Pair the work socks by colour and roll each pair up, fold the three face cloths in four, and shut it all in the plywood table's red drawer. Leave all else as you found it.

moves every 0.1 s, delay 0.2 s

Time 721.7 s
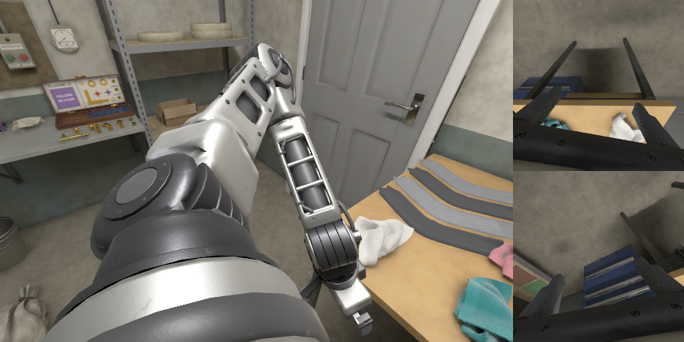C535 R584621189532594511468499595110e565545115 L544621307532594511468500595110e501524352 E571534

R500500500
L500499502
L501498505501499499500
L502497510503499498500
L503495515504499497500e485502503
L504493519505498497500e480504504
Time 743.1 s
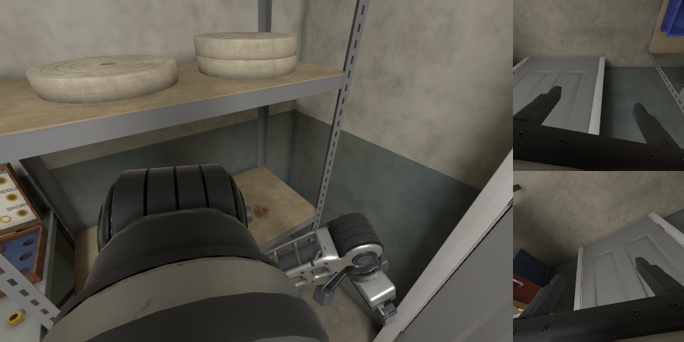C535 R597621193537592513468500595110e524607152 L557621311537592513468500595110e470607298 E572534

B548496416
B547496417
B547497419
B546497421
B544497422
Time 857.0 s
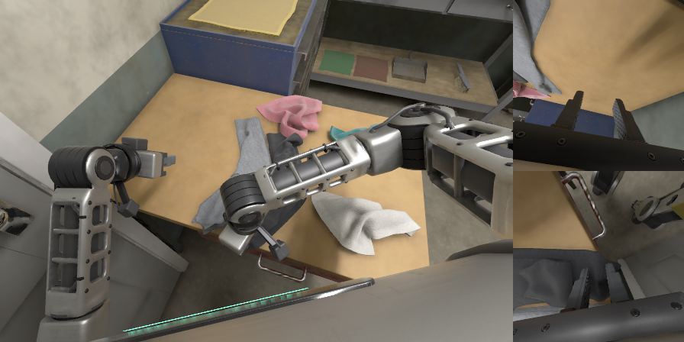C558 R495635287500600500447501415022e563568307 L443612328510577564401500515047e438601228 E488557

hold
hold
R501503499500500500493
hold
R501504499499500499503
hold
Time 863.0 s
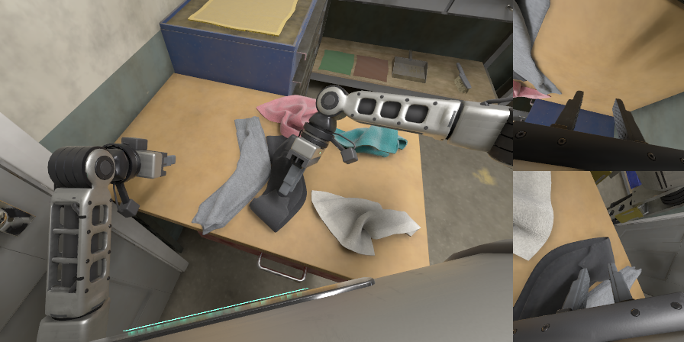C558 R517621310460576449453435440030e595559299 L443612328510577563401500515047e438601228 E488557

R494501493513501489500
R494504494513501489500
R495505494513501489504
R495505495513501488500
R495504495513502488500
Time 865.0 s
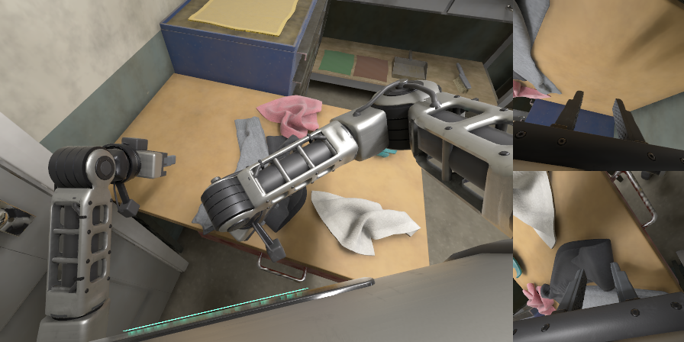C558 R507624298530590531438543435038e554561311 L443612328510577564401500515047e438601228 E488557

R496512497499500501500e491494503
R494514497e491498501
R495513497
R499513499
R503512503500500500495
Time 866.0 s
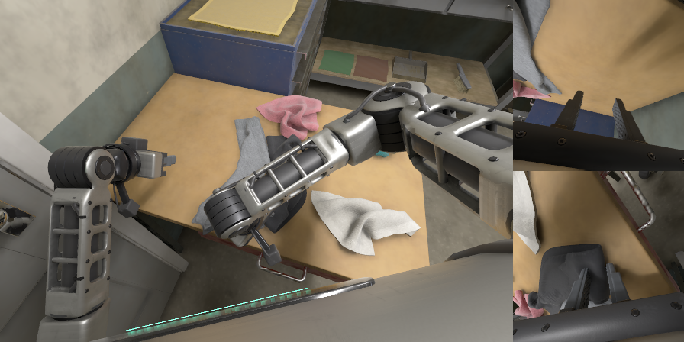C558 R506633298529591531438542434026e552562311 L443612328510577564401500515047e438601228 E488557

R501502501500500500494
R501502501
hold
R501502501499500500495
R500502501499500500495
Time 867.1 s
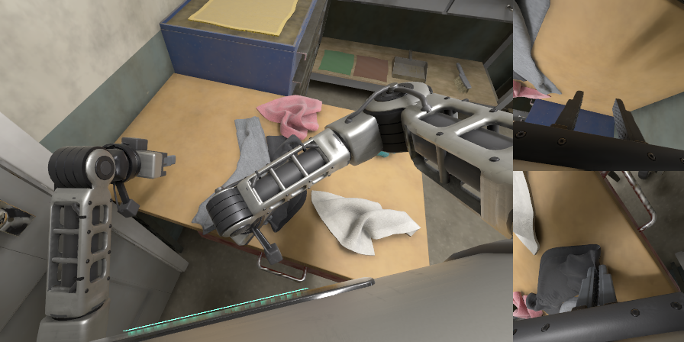C558 R506634299529591530438542434005e553562311 L443612328510577564401500515047e438602228 E488557

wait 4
R501498502496501504500
R502494503491501509500
R503492503489500511500
R503492502489500511500
R502491502489500511500
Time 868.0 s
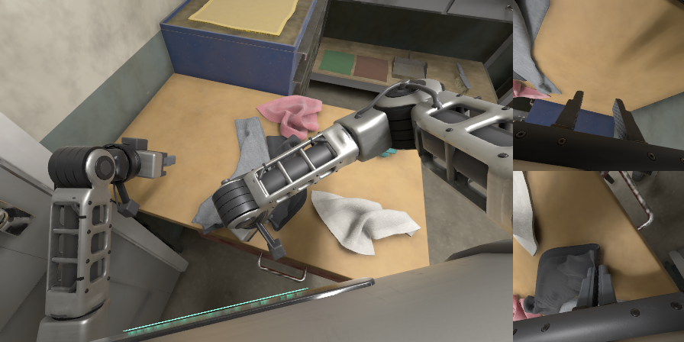C558 R507633299523594524435534432004e558560312 L443612328510577564401500515047e439601228 E488557

R502491503489500511500
R502493504489500510500
R503494504489500510500
R504494505489500510500
R505495505490499510500
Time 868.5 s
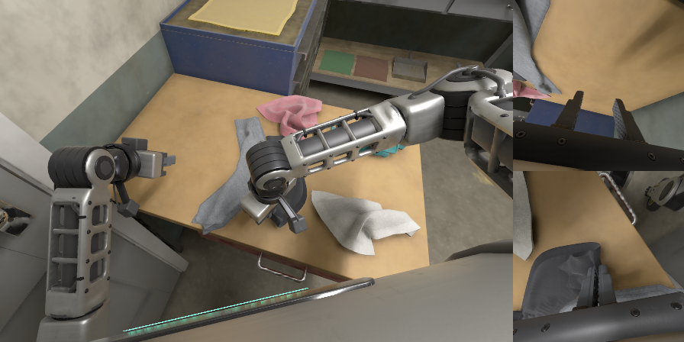C558 R508628301504600504431506428004e574556311 L443612328510577564401500515047e438601228 E488557

R504495504490499510500
R504494504489500510500
R504494505489500510500e518493493
R505495505489499510500
R506497507489499510500
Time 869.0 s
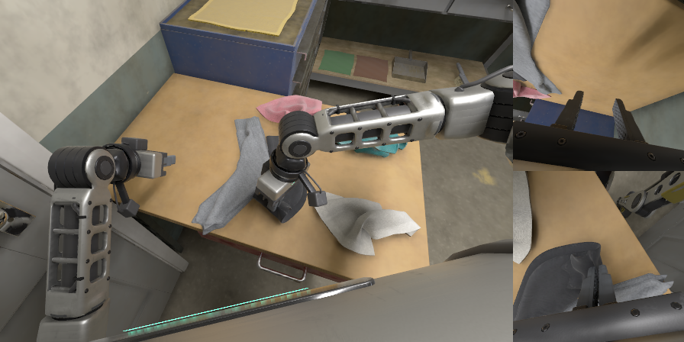C558 R510625303485598484433478429004e587553306 L443612328510577563401500515047e438601228 E488557

R508499509489499511500
R509500510489498511500
R509501510489498510500
R509501510488498510500
R509501510489499510500
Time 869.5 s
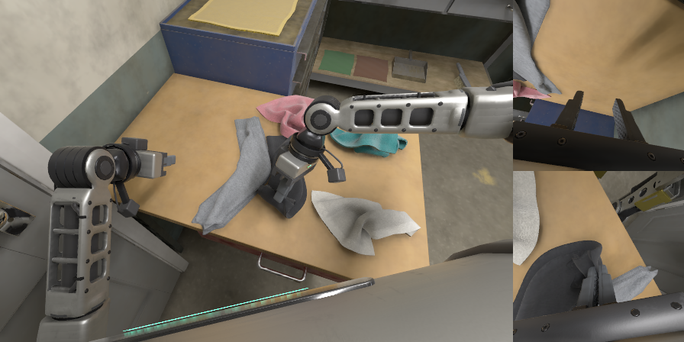C558 R514623308468588464441452435004e595552302 L443612328510577563401500515047e438601228 E488557

R508503509490499509500
R508506509491498508500
R508508510492498508500
R509509510492498507500
R509509510492498506500
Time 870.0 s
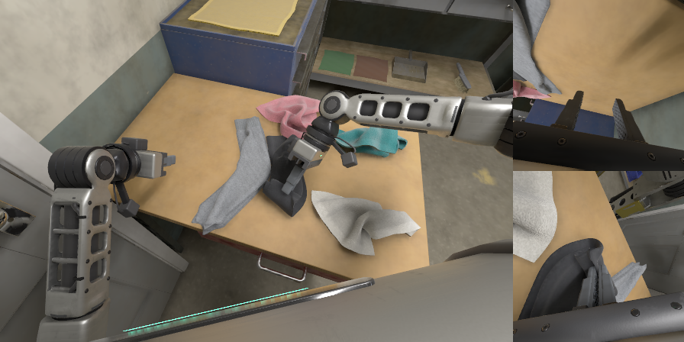C558 R518625313455572447453431445004e594557300 L443612328510577563401500515047e438602228 E488557

R508508509492498506500
R505505506495499504500
hold
hold
hold
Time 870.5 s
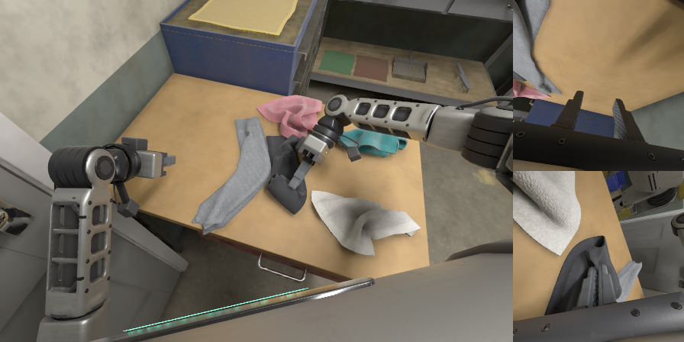C558 R523629318449559437463419454003e588562301 L443612328510577563401500515047e438601228 E488557

hold
hold
R503503503500498500500
R505506505500497500500
R503505504
R501502501500499500500
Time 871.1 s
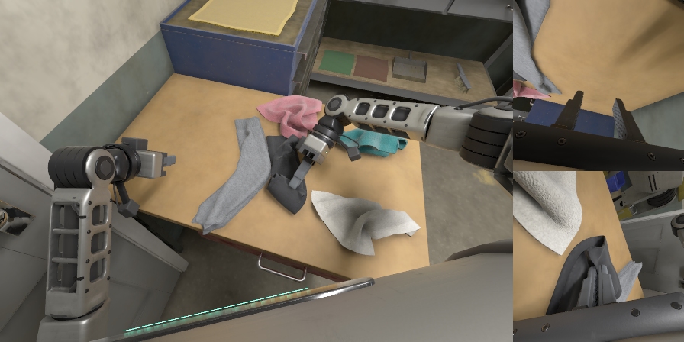C558 R523629318450559436464419454003e587563302 L443612328510577564401500515047e438602228 E488557

hold
hold
R500498501501499500514
R501496502
R504495505
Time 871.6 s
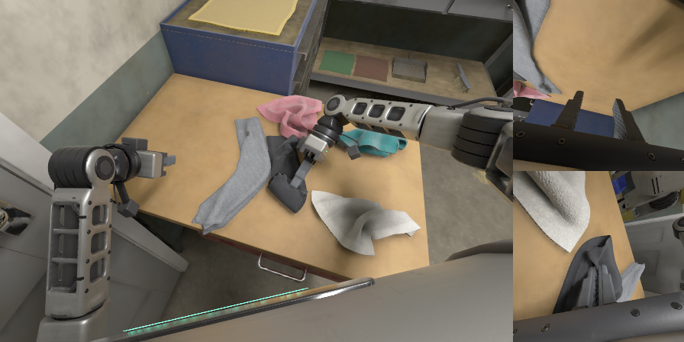C558 R524631319451559435465419453003e585563302 L443612328510577563401500515047e438601228 E488557

R507494509
R508493511
R508493512
R508493511
R508494510
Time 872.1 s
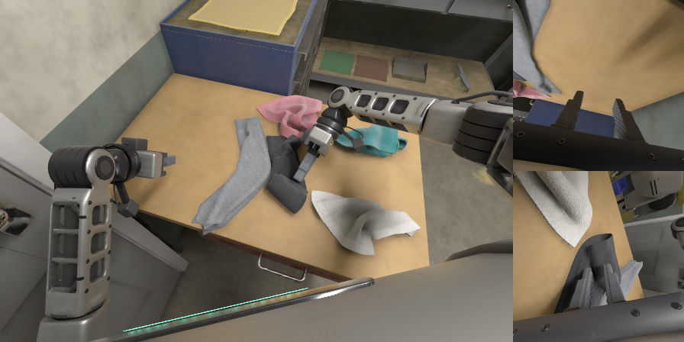C558 R527627323452559435465419452017e585562303 L443612328510577563401500515047e438601228 E488557

R505496506
hold
hold
hold
R496495495505500496506
R492490491509500492512e522483496
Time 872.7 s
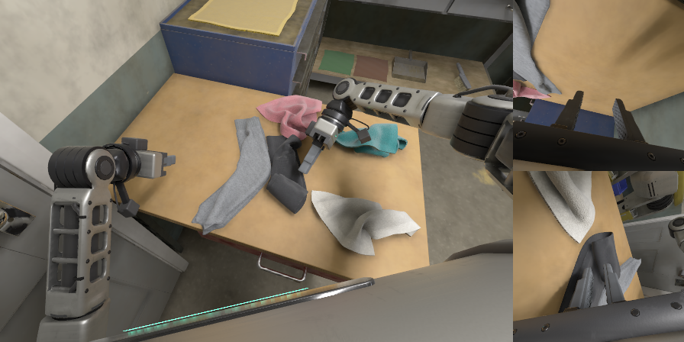C558 R529625327452559435465419452017e584561304 L443612328510577563401500515047e438601228 E488557

R491487488511500491500e523480496
R491488488511500491505e519482496
R492488489512500491500
R492488489512500492500
R493494491512500491500
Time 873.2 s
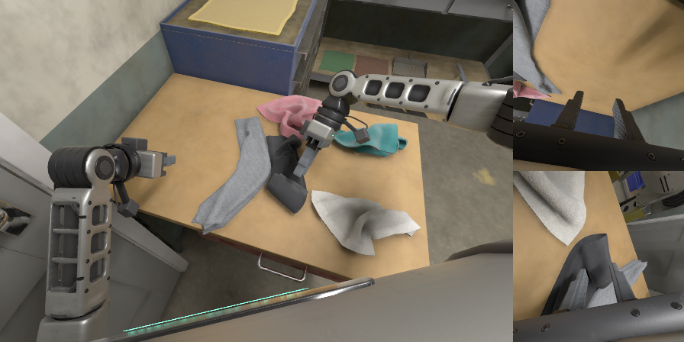C558 R526620322460574446456433441034e593553303 L443612328510577563401500515047e438601228 E488557

R494502493513500490504
R495505494513500490500
R496504494513500490500
R496504495514500490500
R495504495514500490504
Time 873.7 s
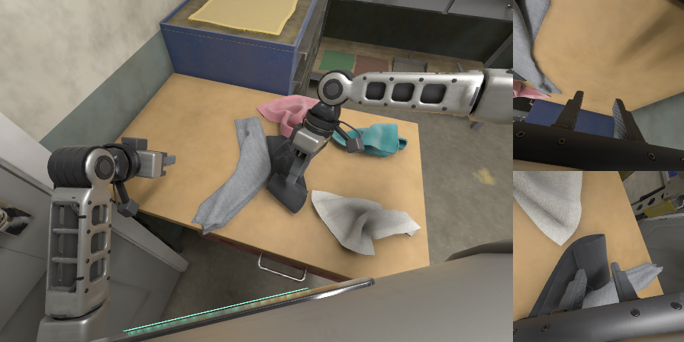C558 R522619318475591466446458427038e596548303 L443611328510577563401500515047e438601228 E488557

R495504495514500489500
R496503495514500489500
R496503495513500489500
R496503495513500490504e481499511
R496502495514500490500
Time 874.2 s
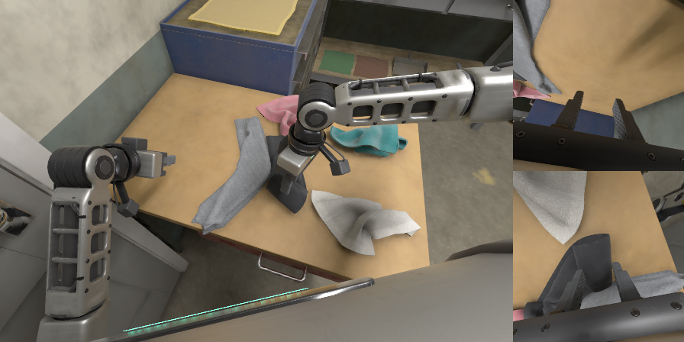C558 R520621315494599491441489420042e592546306 L443611328510577563401500515047e438601228 E488557

R496502495514500490500
R496502495514500489500
R496502495514500489503
R496501494514500490500
R496501494512500490500
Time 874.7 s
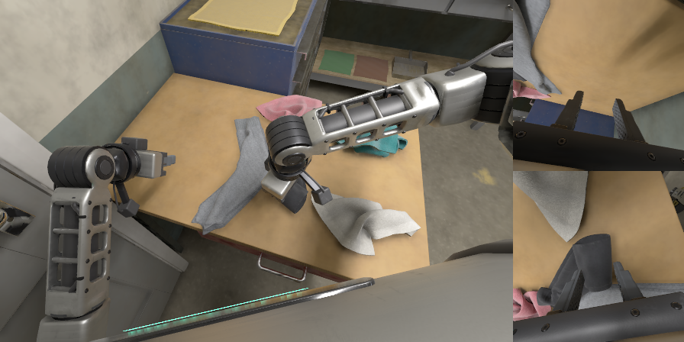C558 R518622312513598517442522422046e579548312 L443611328510577563401500515047e438601228 E488557

R497500497508500494500
hold
hold
hold
R500507500500504500500
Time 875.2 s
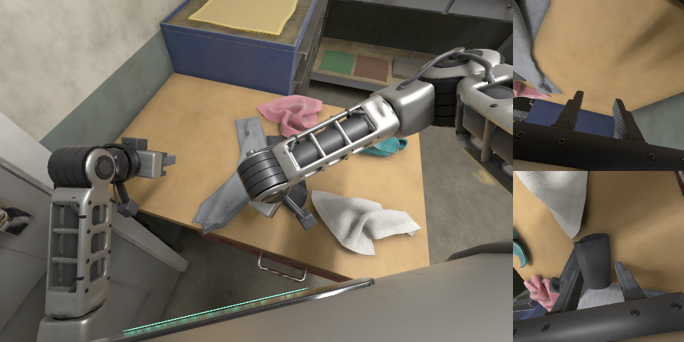C558 R516622310525590534446543427049e568552314 L443611328510577563401500515047e439601228 E488557

R501513501500507500500
R501516501499508500500
R501515501499508500500
R502512502
R503508503
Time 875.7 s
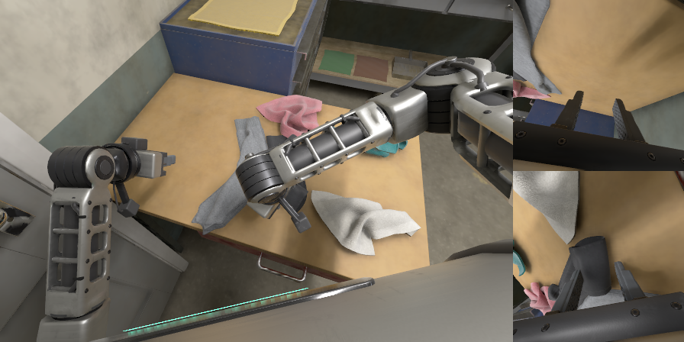C558 R516627310528591532440542432049e567555313 L443611328510577563401500515047e438601228 E488557

R503507503
R503507503500500500490
R503506502
R502504501500500500481
R501503501
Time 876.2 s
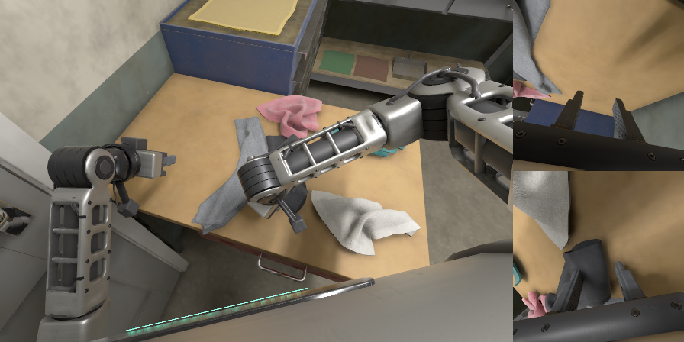C558 R518632312529591530437542434049e567557312 L443611328510577563401500515047e438601228 E488557

R501504501500500500473
R502504502
R501502501500500500490
R501502501
R501503501500500500493
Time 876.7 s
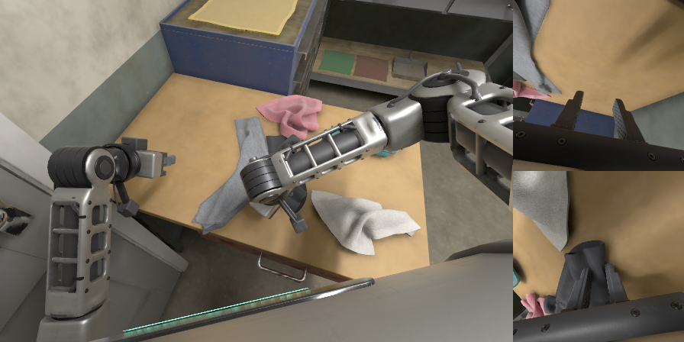C558 R518633312529591530437542434023e568557312 L443611328510577563401500515047e438601228 E488557

R501503500500500500493
R500503499499500500495
R500503499499500500495
R500503500499500500495
R500503499499500501495
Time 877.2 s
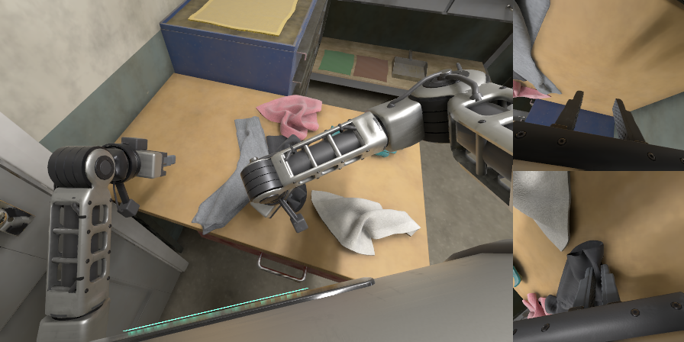C558 R519633313530590531437543435009e568557312 L443611328510577564401500515047e438602228 E488557

hold
hold
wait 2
R497502490496500504500e503498500
R493501481492500507500
R490501474489500510500
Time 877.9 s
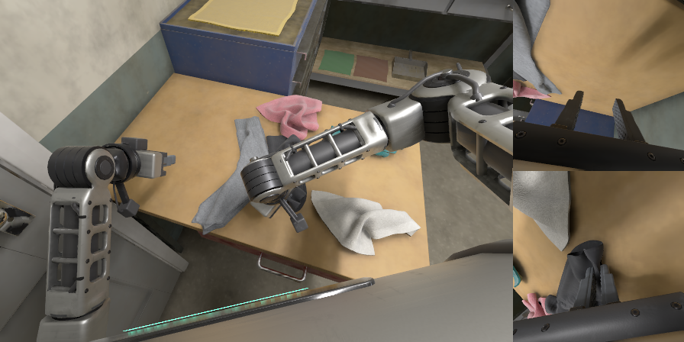C558 R519633313529590531437543435009e568557312 L443611328510577564401500515047e438601228 E488557

R488501471488500511500
R486501470488500511500
R486501470487500511500
R486501470487499512500
R487501472488499511500
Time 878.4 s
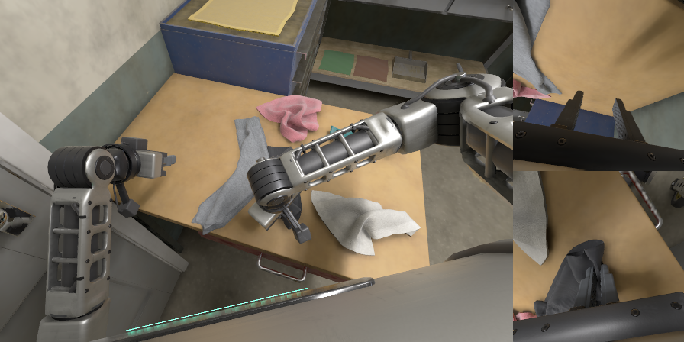C558 R513633301514598515432521430008e572558310 L443612328510577564401500515047e438601228 E488557

R491501481492500507500
hold
hold
R500502498499500501500
hold
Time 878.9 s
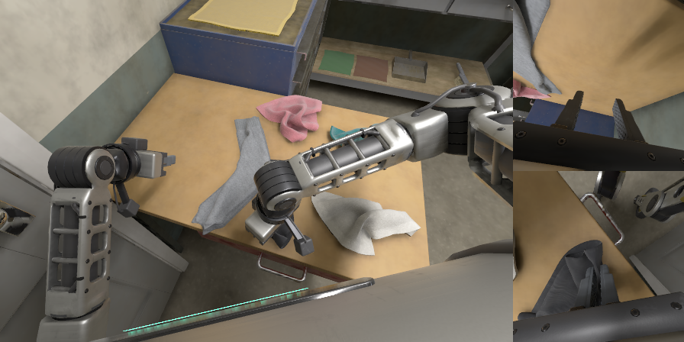C558 R509632290501600500431501428008e576560308 L443612328510577563401500515047e438601228 E488557

hold
hold
R500496499494499502500
R500489500490498503500
R501485502489497503500
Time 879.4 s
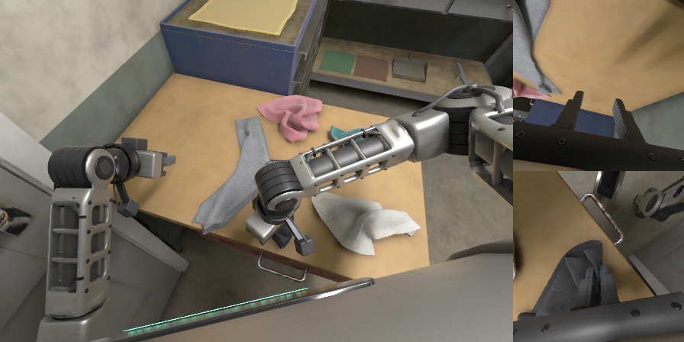C558 R509632290500600499431500428008e576560308 L443612328510577563401500515047e438601228 E488557

R501485503489496503500
R501488506488494503500
R502492508487492504500
R502493509487491505500e505491501
R502493510487490505500
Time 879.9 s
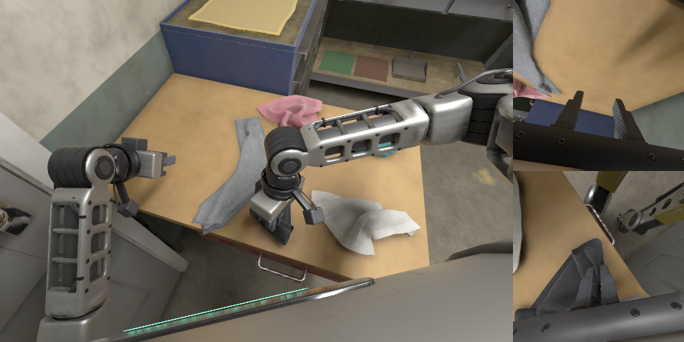C558 R509625292496597478438480424008e581556308 L443611328510577564401500515047e438601228 E488557

R502493510487490505500
R502493510487490506500
R502496511488491507500
R502500513489491508500
R503502515490491509500
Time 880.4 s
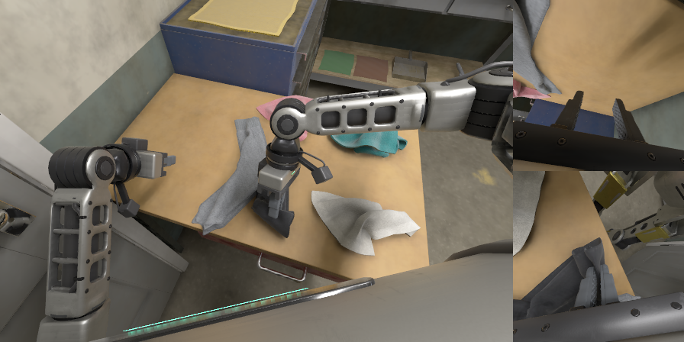C558 R510622298492588454454456423008e583553309 L443612328510577564401500515047e438601228 E488557

R503502515490491509500
R503501515490492509500
R503502515490492509500
R502505515491493508500
R502508514492494507500
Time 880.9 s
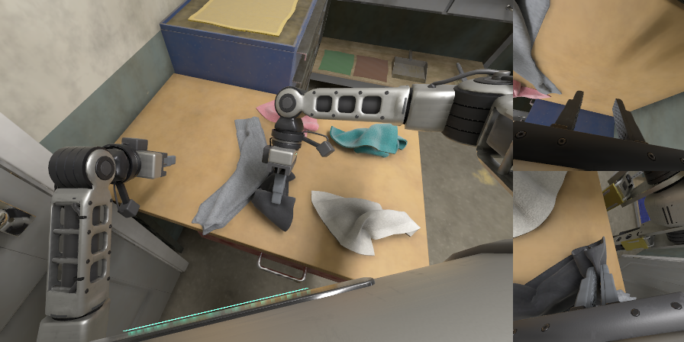C558 R512622306487576436475435428008e579557308 L443612328510577563401500515047e438601228 E488557

R502509514492495506500
R502509514492495506500
R502509515492495506500
R502508514493496505500
R501505508496497503500
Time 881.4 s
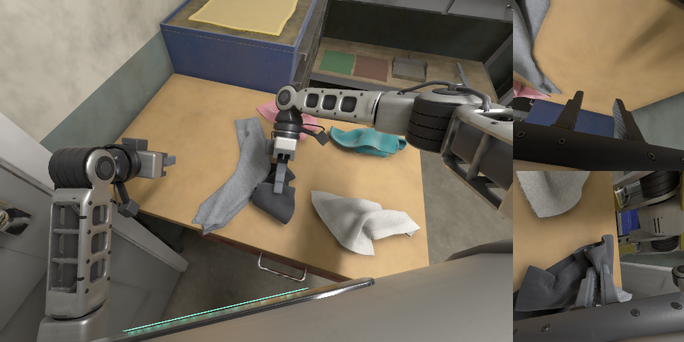C558 R513626313486563423491422438008e569562309 L443612328510577563401500515047e438601228 E488557

hold
R501501500500500500500
hold
hold
hold
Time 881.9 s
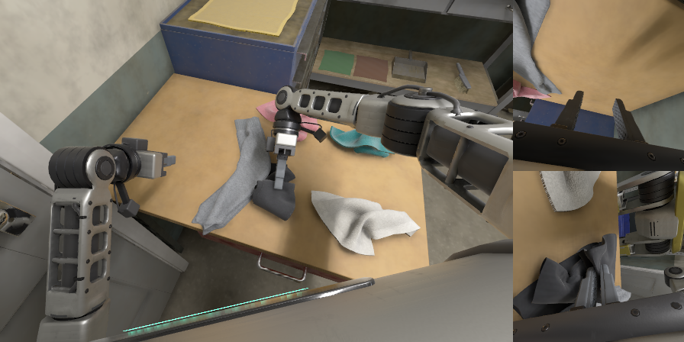C558 R513628316486558420496419442008e560564310 L443612328510577564401500515047e438602228 E488557

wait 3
R500500501500500500516
R500499502501500500500
R500497503502500500500
R501495506
R502494509501500500500
R501493511
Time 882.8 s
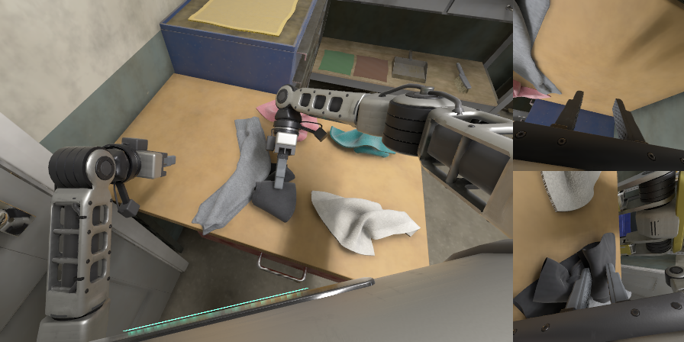C558 R513628317486559420495419441024e561563310 L443612328510577563401500515047e438601228 E488557

R502493512
R502493512
R502494510
R501496507
hold
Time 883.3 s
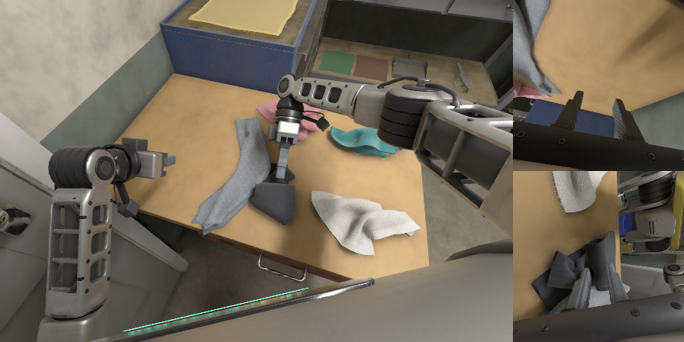C558 R514624323486560421495420440024e557561311 L443612328510577563401500515047e438601228 E488557

hold
hold
R499497495506500498506
R498492490511501496511e539488502
R498488488513501496500e539484501
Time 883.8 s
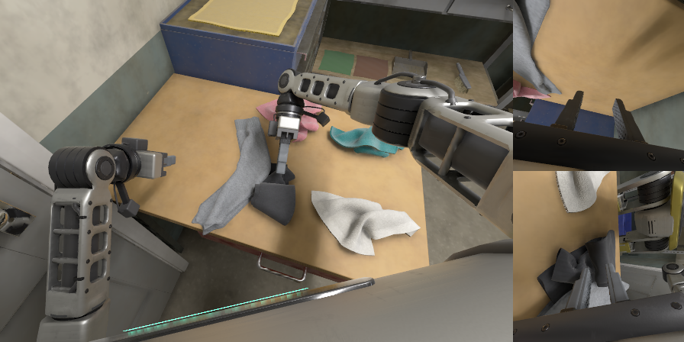C558 R515623325486560421495420440024e556560311 L443612328510577563401500515047e438601228 E488557

R498488488513501496505
R498489488513501496500
R498490488514501496500
R498495490514502496500
R497501492515503495504
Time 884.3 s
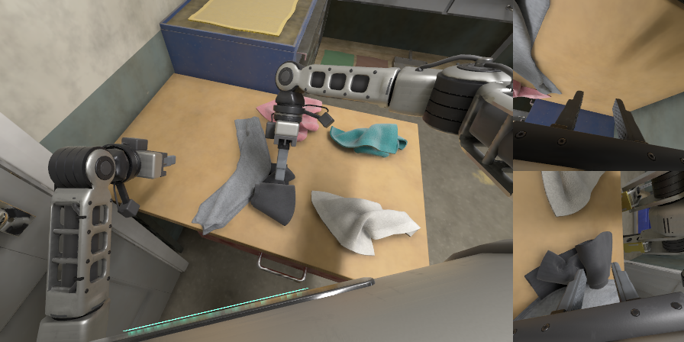C558 R514618319490577437489437423040e574553312 L443612328510577564401500515047e438601228 E488557

R497504493515504495500
R497504494515504495500
R498505494516504495500
R498504493516504495504e503493501
R498504493515504496500e500494502
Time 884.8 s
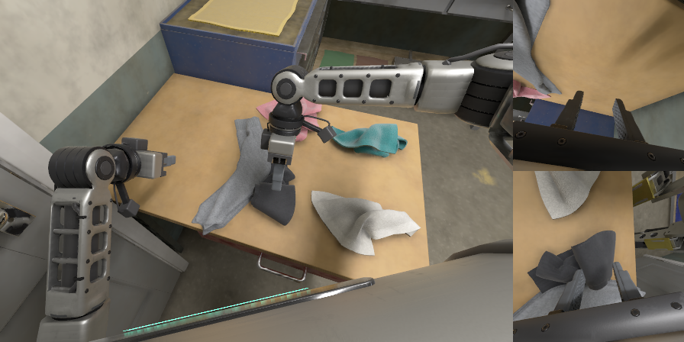C558 R512618314495592462479462410044e581549311 L443612328510577563401500515047e438601228 E488557

R498503494515504496500
R498504494516505495500
R498503494516505495504
R498503494515504495500
R499502494516504495500
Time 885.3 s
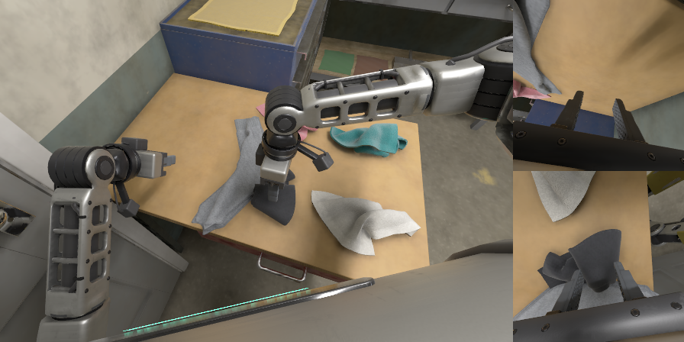C558 R511620311502600492470492405048e580547312 L443612328510577563401500515047e438601228 E488557

R499502494516504495500
R498502494515504495503
R498502494515504495500
R499502494515504495500
R500501496510503497500
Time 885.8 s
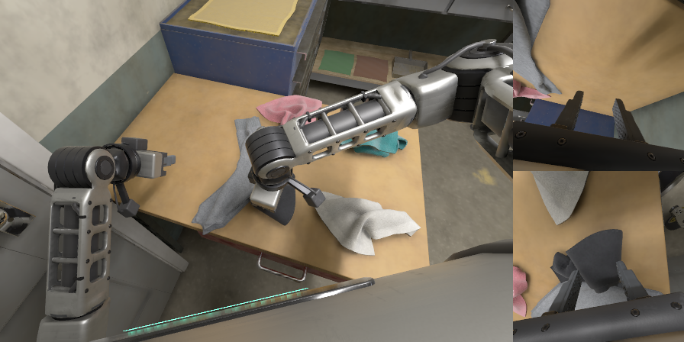C558 R510621308511597520464523410055e572550314 L443612328510577563401500515047e438601228 E488557

hold
hold
R500500500500500500500
hold
R499501500500499500497
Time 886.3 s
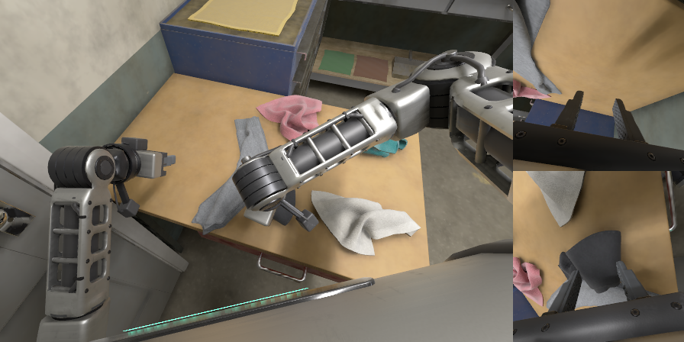C558 R510621306516593534461538416055e566552314 L443612328510577563401500515047e438601228 E488557

R500504503501495500500
R500508506503490499496
R501511508503488499500e500496501
R500511508503488499500
R501511508502492499500
R501511506
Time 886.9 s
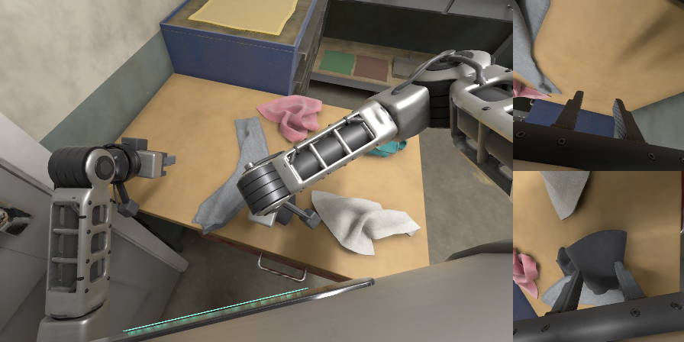C558 R510624307513592538470540414050e566552314 L443612328510577563401500515047e438601228 E488557

R502512506
R501511505500500501490
R501508504
R501506503500500500490
R502505503
